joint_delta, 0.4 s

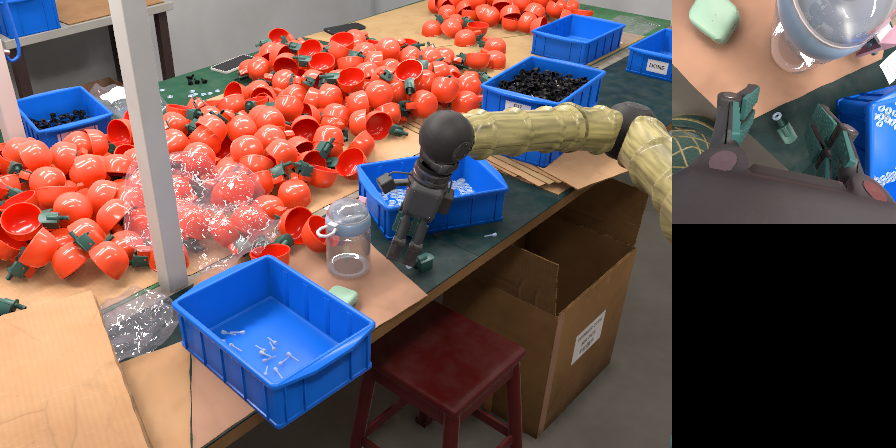R joints 129 101 63 135 -102 -97 44, 483 -527 73, 24 -16 -96, -20 -97 11, 70. Torso joints 440. Camera 600 573 783, 0 -85 -52, -100 1 -2

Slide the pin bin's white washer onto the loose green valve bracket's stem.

R504514500505483470780501
